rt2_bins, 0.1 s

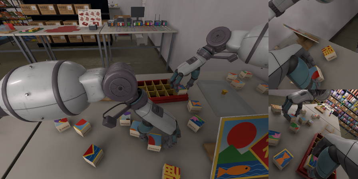R 619 -413 69, 0 -1 -100, 17 99 -1, 40, tips 21 28 153, 30 88 154, 6 88 154. L 424 -163 46, 0 0 -100, 50 87 0, 52, tips 22 -22 153, 30 -93 155, 6 -95 154. Base. Camera 267 -28 430, 73 -25 -63, -33 -94 0

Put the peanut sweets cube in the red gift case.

0 128 128 126 128 128 128 169 128 125 128 128 130 128 128 129 128 128 128 128 128 128 128 166 128 128 128 128 129 128 128 129 128 128 128 128
